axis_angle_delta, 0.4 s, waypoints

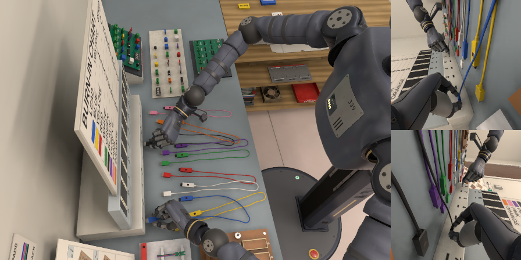R 633 -91 42, 84 10 -54, -5 99 12, 3, tips 16 34 125, 15 60 127, 6 45 63, -10 43 56, -22 42 51. L 608 179 42, 84 5 -54, -13 98 -11, 3, tips 14 -35 124, 16 -60 126, 7 -45 63, -10 -42 56, -22 -42 51. Base. Camera 512 449 992, -3 -53 -85, -100 2 2

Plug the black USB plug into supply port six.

right position: 0.0 0.0 0.0; gripper: 0.0; thumb: 0.2 1.3 -0.4; index: 0.2 -1.4 -0.4; middle: 0.0 0.0 0.1; ring: 0.0 0.0 0.0; little: 0.0 0.0 0.0
left position: -0.1 0.0 -0.1; rotation: 0.86 0.34 0.39 0.5; gripper: 0.0; thumb: 0.2 -1.2 -0.4; index: 0.2 1.2 -0.4; middle: 0.0 0.0 0.0; ring: 0.0 0.1 0.0; little: 0.1 0.1 0.1
base: 0.0 0.0 0.0
